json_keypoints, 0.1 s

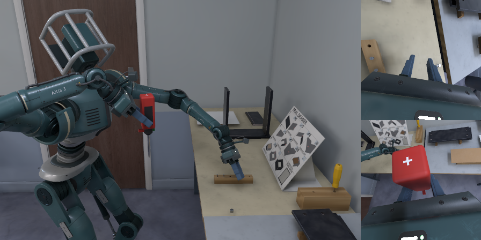R 429 -190 456, 58 42 -70, 58 -81 -1, 42. L 684 174 91, 52 -33 -79, -8 -94 34, 32. Base. Camera 860 -1047 829, -32 87 -36, 94 34 -1
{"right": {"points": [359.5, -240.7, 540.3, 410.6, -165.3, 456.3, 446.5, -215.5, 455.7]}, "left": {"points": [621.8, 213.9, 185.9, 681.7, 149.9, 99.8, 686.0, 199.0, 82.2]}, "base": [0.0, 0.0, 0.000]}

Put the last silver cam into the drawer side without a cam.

{"right": {"points": [359.0, -240.8, 541.0, 413.0, -169.3, 457.1, 443.3, -211.5, 456.7]}, "left": {"points": [623.0, 181.0, 182.8, 677.7, 115.0, 94.9, 689.7, 164.0, 81.1]}, "base": [0.0, 0.1, 0.000]}
